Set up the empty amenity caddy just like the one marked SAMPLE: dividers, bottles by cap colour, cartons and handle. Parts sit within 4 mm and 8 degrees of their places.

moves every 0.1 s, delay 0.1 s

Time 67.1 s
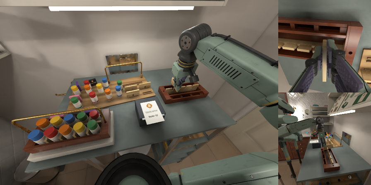C543 R553580348514596522404519479007e581546256 E492543

hold
hold
R499501500
R499503500
R500504500
R500503500
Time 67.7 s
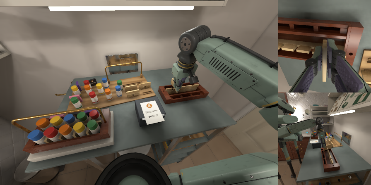C543 R552581348514596523404519479007e581547256 E492543

R500502502
R499501504e498496503
R499502504497501499500
R499504503494502498500
R499506503492502498500
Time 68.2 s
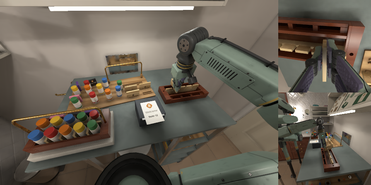C543 R552582349515597519404519480007e580545259 E492543

R499505503493501498500
R499504500496501499500
R500502498
R500503499497501500500
R499505502493501499500e497502517
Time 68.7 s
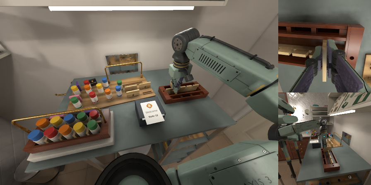C543 R552584350517598511404519480007e578543264 E492543

R497506501e497503516
R495504500497500499500
R497500500
R498500502500500501500
R500502501499500507500
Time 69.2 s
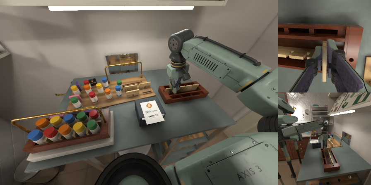C543 R551586351519598504404520480007e577544268 E492543

R502503500498499512500
R502503500498499510500
hold
R499500500
hold
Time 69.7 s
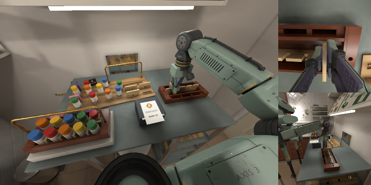C543 R552587351507600502402508479007e579548268 E492543

hold
R500502500499500503500
R502507500498500507500
R502510501499500507500
R501510501
